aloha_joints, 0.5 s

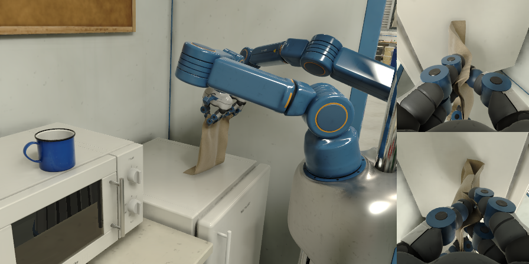R joints -63 85 -69 60 -110 -65 -36, 543 233 1084, 19 28 -94, -71 -62 -33, 0, tips 0 1 113, 16 16 122, -22 7 119. L joints 72 55 85 118 86 -78 89, 460 326 1082, 29 16 -94, 68 66 32, 0, tips 0 9 116, 18 -6 119, -15 -10 120. Torso joints 286. Camera -715 722 1426, 91 -27 -31, -27 -96 5
[1.260, 0.959, 1.491, 2.065, 1.503, -1.364, 1.556, 0.00, 0.000, 0.009, 0.116, 0.018, -0.006, 0.119, -0.015, -0.010, 0.120, -1.108, 1.478, -1.205, 1.053, -1.925, -1.126, -0.626, 0.00, 0.000, 0.001, 0.113, 0.016, 0.016, 0.122, -0.022, 0.007, 0.119, 0.286]

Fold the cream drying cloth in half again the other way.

[1.301, 1.029, 1.420, 2.204, 1.413, -1.320, 1.617, 0.00, 0.000, -0.001, 0.109, 0.015, 0.001, 0.115, -0.015, 0.000, 0.115, -1.212, 1.493, -1.169, 1.334, -1.846, -1.030, -0.737, 0.00, 0.000, 0.006, 0.108, 0.016, 0.013, 0.120, -0.015, -0.004, 0.113, 0.286]
